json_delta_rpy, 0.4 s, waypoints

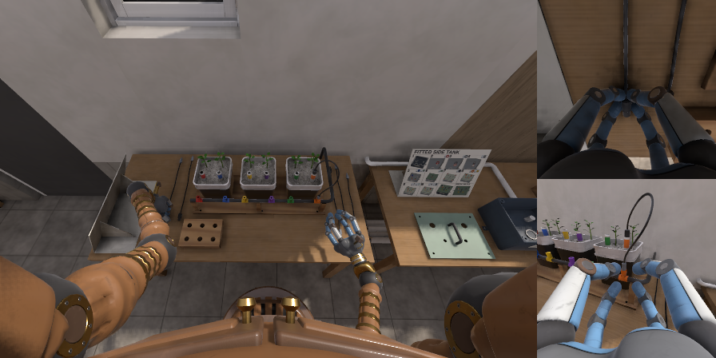R 499 -293 188, 94 33 0, 25 -70 -67, 37, tips 0 -28 179, 28 0 179, 0 28 179, -28 0 179. L 583 554 10, 4 0 -100, 70 -72 3, 17, tips 0 13 178, 14 -1 179, 2 -23 177, -23 2 177. Base. Head 0 57. Camera 104 2 1116, 54 0 -84, 0 -100 0

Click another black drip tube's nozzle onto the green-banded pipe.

{"right": {"position": {"x": -4.2, "y": 2.7, "z": -7.7}, "rotation": {"roll": -5.0, "pitch": 4.9, "yaw": 3.5}, "index": {"index_x": -0.1, "index_y": 0.1, "index_z": 0.0}, "middle": {"middle_x": 0.1, "middle_y": -0.3, "middle_z": -0.2}, "ring": {"ring_x": 0.1, "ring_y": 0.0, "ring_z": 0.0}}, "left": {"position": {"x": -25.7, "y": 0.4, "z": 62.2}, "rotation": {"roll": -0.3, "pitch": -6.4, "yaw": -0.2}, "grip": 0.01, "thumb": {"thumb_x": 0.0, "thumb_y": -7.5, "thumb_z": -4.0}, "index": {"index_x": -13.0, "index_y": 1.9, "index_z": -7.0}, "middle": {"middle_x": -1.9, "middle_y": 9.5, "middle_z": -4.0}, "ring": {"ring_x": 8.6, "ring_y": -1.9, "ring_z": -4.0}}, "base": {"forward": -0.1, "left": 0.0, "turn_left": 0.0}}
